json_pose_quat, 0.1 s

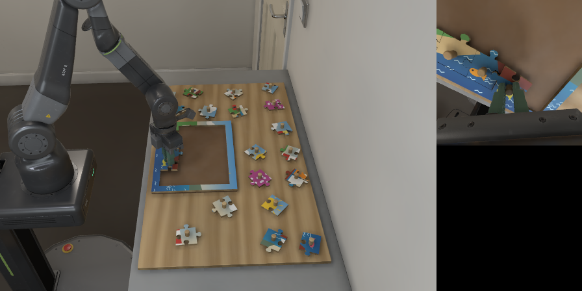R 417 52 46, 0 0 -100, 58 -82 0, 12. Base. Camera 521 -913 975, 4 74 -67, 100 -6 -1
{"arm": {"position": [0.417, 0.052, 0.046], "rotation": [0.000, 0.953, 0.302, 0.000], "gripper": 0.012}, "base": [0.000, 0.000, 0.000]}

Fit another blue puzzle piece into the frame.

{"arm": {"position": [0.417, 0.051, 0.044], "gripper": 0.000}}
